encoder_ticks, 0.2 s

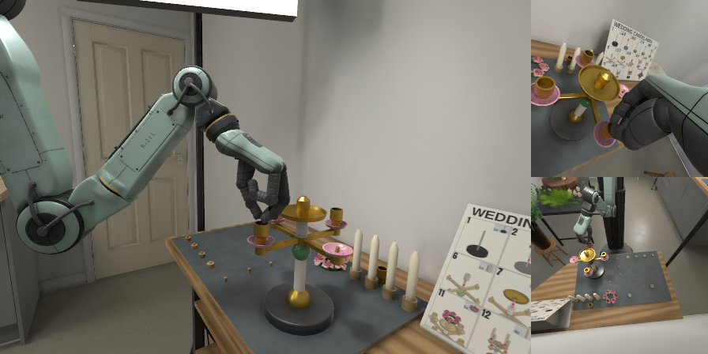R joints 23 8 133 -14 -106 15, 494 -205 1113, 0 0 -100, 70 -71 0, 0, tips 20 50 146, 30 66 148, 8 68 148, -13 48 78. Torso joints 783. Base. Camera 211 -643 1277, 55 82 -18, 83 -55 3
2305,2140,3562,1886,845,2216,0,20,50,146,30,66,148,8,68,148,-13,48,78,783,0,0,2048

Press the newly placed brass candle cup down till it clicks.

2305,2134,3558,1887,856,2219,5,20,41,149,31,71,149,9,71,150,-13,48,80,783,0,0,2048
